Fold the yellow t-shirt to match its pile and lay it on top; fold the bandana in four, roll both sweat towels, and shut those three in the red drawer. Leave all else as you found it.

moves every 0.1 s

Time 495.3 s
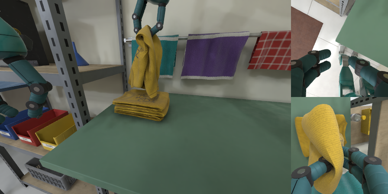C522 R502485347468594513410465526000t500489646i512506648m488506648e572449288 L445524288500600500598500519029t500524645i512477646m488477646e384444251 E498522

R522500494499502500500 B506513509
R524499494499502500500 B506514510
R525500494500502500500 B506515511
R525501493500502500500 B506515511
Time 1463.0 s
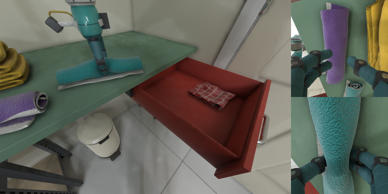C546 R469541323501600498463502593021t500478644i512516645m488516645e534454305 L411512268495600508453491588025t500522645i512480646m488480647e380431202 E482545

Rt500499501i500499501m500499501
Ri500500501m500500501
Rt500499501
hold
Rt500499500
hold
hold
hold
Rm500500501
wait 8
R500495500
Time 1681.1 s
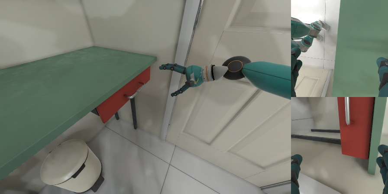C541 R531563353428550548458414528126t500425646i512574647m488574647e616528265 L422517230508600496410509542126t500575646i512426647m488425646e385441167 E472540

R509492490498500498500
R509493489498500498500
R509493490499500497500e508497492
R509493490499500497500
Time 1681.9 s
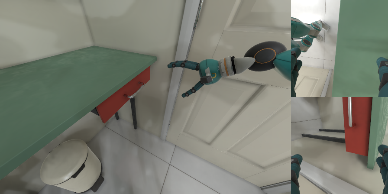C541 R539557344432558546452418532126t500425646i512574647m488574647e625523259 L422517230508600496410508542126t500575646i512426647m488425646e385440167 E472540

R505496494
hold
hold
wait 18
E507498
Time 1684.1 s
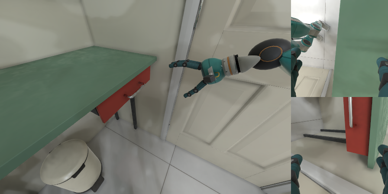C541 R540556343433558545452419533126t500425646i512574647m488574647e626521258 L422517230508600496410508542126t500575646i512426647m488425646e385440167 E472540

E528493
E558486
E591478
E619471
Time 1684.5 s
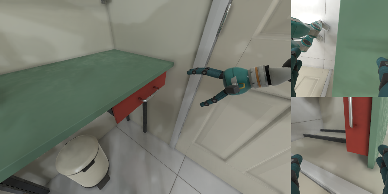C538 R562557332443558558459419542126t500425646i512574647m488574647e630522232 L424518246507600495420508560126t500575646i512426647m488425646e375442192 E484537

E638467
E645465
E639466
E622470
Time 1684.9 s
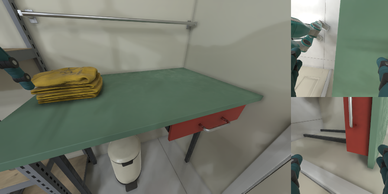C529 R611560280486558580491419558126t500425646i512574647m488574647e609526159 L448521287503600492468508594126t500575646i512426647m488425646e377445270 E518529

E594477
E559486
hold
hold
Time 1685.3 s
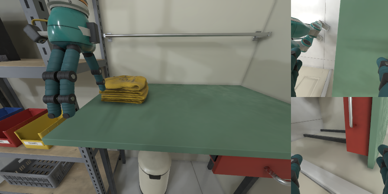C525 R622562242513558580510419558126t500425646i512574647m488574647e581527128 L469523302500600492501508600126t500575646i512426647m488425646e397446309 E537524

hold
hold
hold
hold
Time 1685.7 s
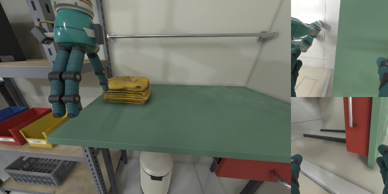C525 R622562240514558580510419558126t500425646i512574647m488574647e580527127 L470523302500600492502508600126t500575646i512426647m488425646e398447310 E538524

hold
hold
hold
hold
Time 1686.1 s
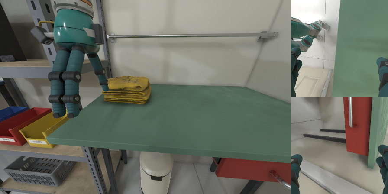C525 R622562240514558580510419558126t500425646i512574647m488574647e580527127 L470523302500600492502508600126t500575646i512426647m488425646e398447310 E538524

done
